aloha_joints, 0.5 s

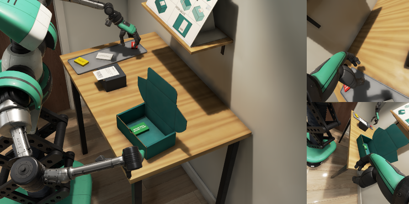R joints 49 69 -27 85 110 -98 -79, 456 -383 141, 0 1 -100, -1 100 1, 26, tips 14 27 125, 24 67 125, 6 67 126, -10 41 66, -21 39 59. L joints 37 103 -47 99 112 -35 -20, 460 510 99, 0 0 -100, -98 19 0, 46, tips 15 -16 124, 24 -77 125, 6 -78 125, -10 -40 66, -22 -39 60. Torso joints 227. Base. Camera 480 -1266 1255, 5 75 -66, 100 -5 2
[0.645, 1.804, -0.814, 1.724, 1.953, -0.618, -0.341, 0.48, 0.015, -0.016, 0.124, 0.024, -0.077, 0.125, 0.006, -0.078, 0.125, -0.010, -0.040, 0.066, -0.022, -0.039, 0.060, 0.848, 1.198, -0.472, 1.482, 1.916, -1.704, -1.373, 0.27, 0.014, 0.027, 0.125, 0.024, 0.067, 0.125, 0.006, 0.067, 0.126, -0.010, 0.041, 0.066, -0.021, 0.039, 0.059, 0.227, 0.000, 0.000, 0.000]

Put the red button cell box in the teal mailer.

[0.674, 1.545, -0.740, 1.254, 1.914, -0.760, -0.495, 0.48, 0.015, -0.016, 0.124, 0.024, -0.077, 0.126, 0.006, -0.078, 0.125, -0.010, -0.040, 0.066, -0.021, -0.039, 0.059, 0.848, 1.198, -0.473, 1.481, 1.916, -1.704, -1.373, 0.27, 0.015, 0.027, 0.125, 0.024, 0.068, 0.125, 0.006, 0.068, 0.126, -0.010, 0.041, 0.066, -0.021, 0.039, 0.060, 0.227, 0.000, 0.000, 0.000]
